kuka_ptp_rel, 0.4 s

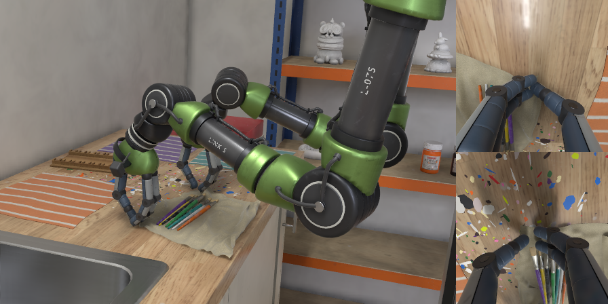R joints -17 -3 116 -14 -77 -158, 479 -127 936, -2 1 -100, -99 11 3, 7, tips 0 -13 146, 12 11 147, -12 11 146. L joints -18 4 107 -10 -73 -166, 526 91 932, -2 0 -100, 100 -7 -2, 0, tips 0 6 146, 12 -2 148, -12 -4 148. Torso joints 697. Base. Camera 86 950 1330, 28 -92 -27, -95 -30 5

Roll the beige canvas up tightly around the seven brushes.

R: PTP_REL {A1 0.07, A2 -0.01, A3 -0.62, A4 0.00, A5 0.63, A6 0.10}
R: GRIP(8.0)
